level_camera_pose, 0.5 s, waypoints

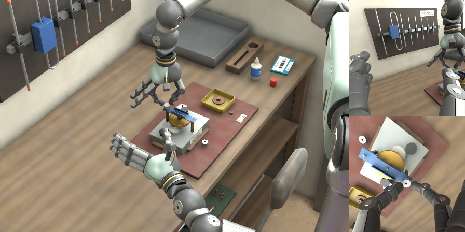R -38 1124 1373, -1 100 -1, -99 -1 -10, 12, tips 0 -16 144, 23 101 130, 0 14 146, -23 100 131. L -97 1024 1099, -51 -14 85, 81 24 53, 126, tips 0 76 145, 23 -74 147, 0 -74 147, -23 -74 147. Base. Camera 1249, -1 65 76, 100 1 0
R491781593499600499401499490012t500500500i500500500m500500500r500500500 L476756525449486585581524553126t500500500i500500500m500500500r500500500 B500500500

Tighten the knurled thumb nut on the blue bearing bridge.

R491781593500600500473500404016t500498501i500501499m500502501r500502499
